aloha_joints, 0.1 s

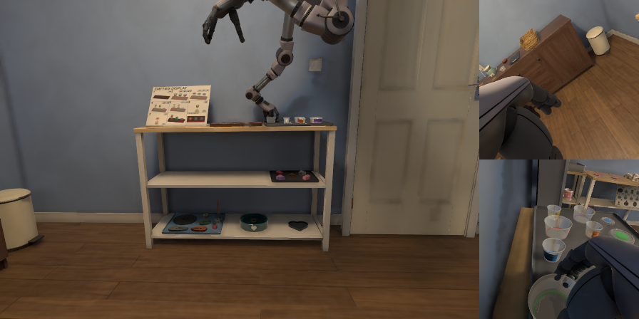R joints -5 28 50 20 -92 -161, 99 -588 838, -19 -38 -91, -89 45 -1, 57, tips 15 8 125, 24 80 126, 5 80 126, -11 40 63, -27 38 57. L joints -17 8 143 5 -89 7, 346 287 1141, 0 0 -100, -100 0 0, 96, tips 15 12 123, 26 -105 124, 5 -106 125, -16 -106 122, -40 -102 103. Torso joints 769. Base. Camera 279 1209 913, 3 -98 -20, -100 -2 -2
[-0.297, 0.146, 2.496, 0.085, -1.549, 0.117, 1.00, 0.015, 0.012, 0.123, 0.026, -0.105, 0.124, 0.005, -0.106, 0.125, -0.016, -0.106, 0.122, -0.040, -0.102, 0.103, -0.079, 0.490, 0.873, 0.345, -1.601, -2.817, 0.60, 0.015, 0.008, 0.125, 0.024, 0.080, 0.126, 0.005, 0.080, 0.126, -0.011, 0.040, 0.063, -0.027, 0.038, 0.057, 0.769, 0.000, 0.000, 0.000]

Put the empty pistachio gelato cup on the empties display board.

[-0.297, 0.146, 2.496, 0.085, -1.549, 0.117, 1.00, 0.015, 0.012, 0.123, 0.026, -0.105, 0.124, 0.005, -0.106, 0.125, -0.016, -0.106, 0.122, -0.040, -0.102, 0.103, -0.136, 0.520, 1.017, 0.400, -1.691, -2.765, 0.44, 0.015, 0.012, 0.125, 0.024, 0.078, 0.126, 0.005, 0.078, 0.126, -0.011, 0.041, 0.061, -0.027, 0.038, 0.056, 0.769, 0.000, 0.000, 0.000]
